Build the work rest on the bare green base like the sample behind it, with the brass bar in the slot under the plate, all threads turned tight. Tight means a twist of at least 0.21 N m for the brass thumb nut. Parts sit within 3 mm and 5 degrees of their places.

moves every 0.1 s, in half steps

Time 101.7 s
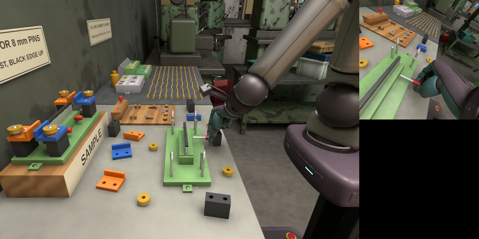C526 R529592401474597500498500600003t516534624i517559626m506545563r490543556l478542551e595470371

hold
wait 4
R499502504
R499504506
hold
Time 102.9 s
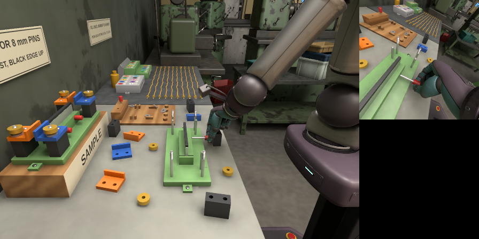C526 R528593402474597499498500600003t516534624i517559626m506545563r490543556l478542551e593470371

R494498501
R494498501
R494500501
hold
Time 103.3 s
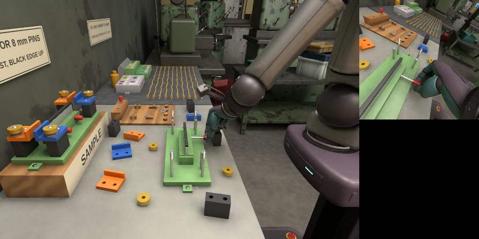C526 R527593402474597499498500600003t516534624i517559626m506545563r490543556l478542551e593471370

hold
hold
hold
R492498501
R484498501
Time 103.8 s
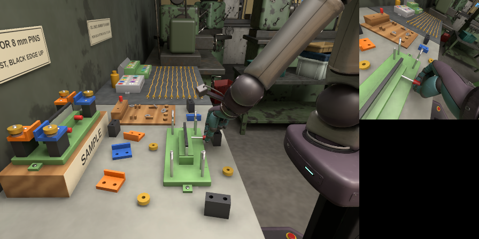C526 R526593402474597499498500600003t516534624i517559626m506545563r490543556l478542551e592471370

R474496500
R467498501
R464498500
R462498500
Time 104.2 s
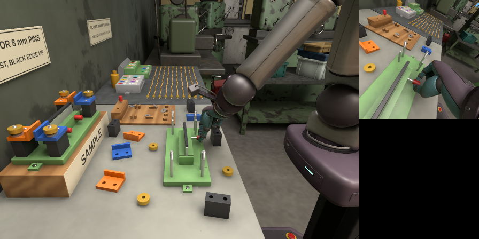C526 R520592402474597499498500600003t516534624i517559626m506545563r490543556l478542551e589472369

R467498501
R476500500
R486500502
hold
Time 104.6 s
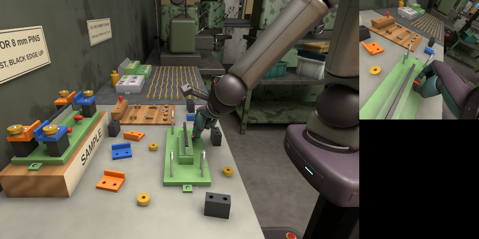C526 R516592401474597499498500600003t516534624i517559626m506545563r490543556l478542551e586473368

hold
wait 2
Rt501506498i500494498
Rt501500500i500499500
Rt500498500i500502500
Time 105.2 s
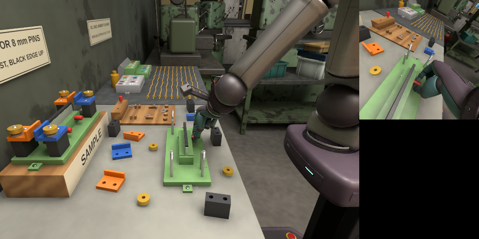C526 R516592401474597499498500600004t515533625i516560626m506545563r490543556l478542551e585473367

Rt500496500i500504500
Rt500491500i500510500m500500502r500499502l500499501
Ri499509500m500501504r500497503l501497503
R502498500t500495500i499505500m500499504r500498506l500499504
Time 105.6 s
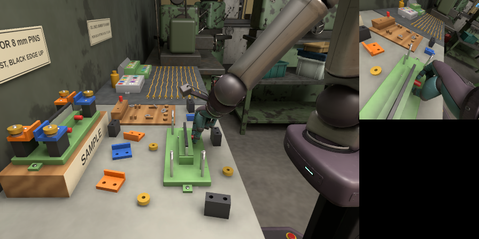C526 R516593401474597499498500600017t515525625i516569626m506545566r490541558l478540552e585473367

Rt500499500m500500506r500499504l500499503
Rm500499504r500500503l501499506
Rm500501504r500500502
Rm500500502r500500502
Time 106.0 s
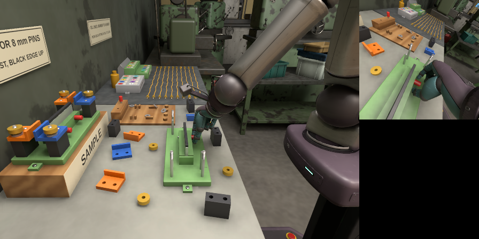C526 R516592401474597499498500600017t515525625i515569626m506545571r490541562l479539558e585473367

Rm500500502r500500502
Rm500500502r500500502
Rm500500502r500500502
R504488503r500500502
R508470501m500499501
R508448503506496499500
